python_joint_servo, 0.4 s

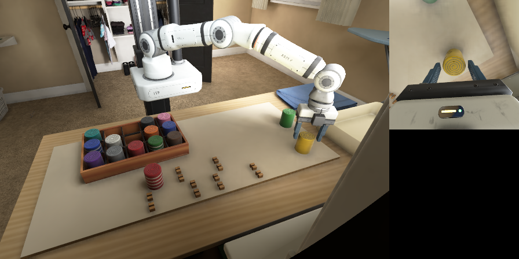R joints -31 72 38 1 71 65, 702 393 80, -1 1 -100, 56 83 0, 68. Torso joints 483. Base. Camera 1115 -190 559, -76 27 -59, 36 93 -2
arm.servo_j([-0.547, 1.254, 0.658, 0.009, 1.231, 1.135])
arm.gripper.move(0.068)
torso.move(0.483)
base.move(0.000, 0.000, 0.000)

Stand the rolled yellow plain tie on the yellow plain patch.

arm.servo_j([-0.548, 1.255, 0.672, 0.007, 1.213, 1.138])
arm.gripper.move(0.047)
